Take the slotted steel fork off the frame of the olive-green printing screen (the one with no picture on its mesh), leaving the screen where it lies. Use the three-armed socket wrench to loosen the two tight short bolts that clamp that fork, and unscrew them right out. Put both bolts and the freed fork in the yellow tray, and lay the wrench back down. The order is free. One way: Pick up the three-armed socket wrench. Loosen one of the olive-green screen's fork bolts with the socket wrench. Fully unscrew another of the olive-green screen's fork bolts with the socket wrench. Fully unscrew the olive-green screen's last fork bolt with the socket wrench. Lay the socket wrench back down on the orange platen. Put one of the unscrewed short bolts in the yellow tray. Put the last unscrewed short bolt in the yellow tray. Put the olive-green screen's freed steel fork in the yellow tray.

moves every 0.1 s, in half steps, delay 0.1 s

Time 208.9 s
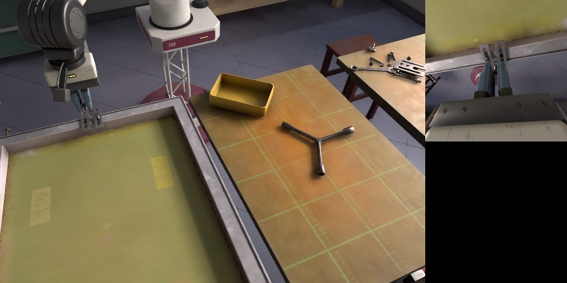C549 R428629394502600493405500470009e441513538

R603490530504524500500
R612498532503526498500
R615502535503526498500
R616502536504526500500
R618504535503526501500
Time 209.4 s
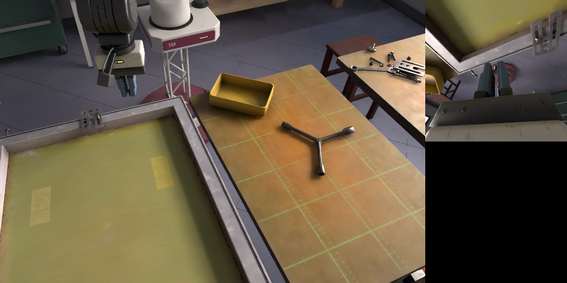C549 R455626402502600496400501492009e452508545

R618502535502528499500
R615502535502528499500
R614504533504526500500
R606504531503524501500
R595502528503522501500
